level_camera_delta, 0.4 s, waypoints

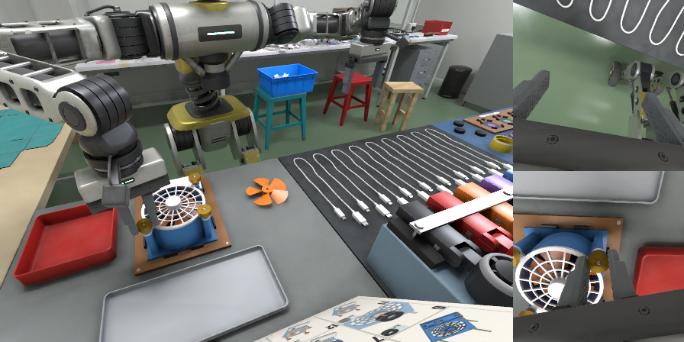R -193 327 287, 0 100 0, -81 0 -59, 23. L 319 251 763, 0 100 0, -88 0 -47, 110. Base. Camera 1223, 0 60 80, 100 0 0

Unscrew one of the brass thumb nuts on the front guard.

R500500500500548500514 L500500500 B500500500
